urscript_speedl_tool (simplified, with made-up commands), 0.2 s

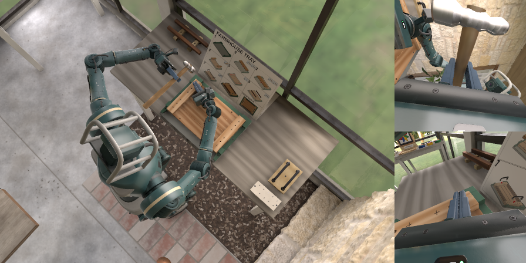R -112 1677 744, -46 27 85, 88 -1 48, 1. L -190 1501 700, 59 -14 -80, -29 -95 -4, 22. Base. Camera 1744, -6 96 28, 100 6 0

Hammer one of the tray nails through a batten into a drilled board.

right: speedl(in_tool([0.028, 0.001, -0.004, -0.01, 0.10, -0.02]), a=5)
right: rq_move(227)
left: speedl(in_tool([-0.001, -0.002, 0.002, 0.00, 0.00, 0.00]), a=5)
left: rq_move(253)
set_base([0.000, 0.000, 0.00])
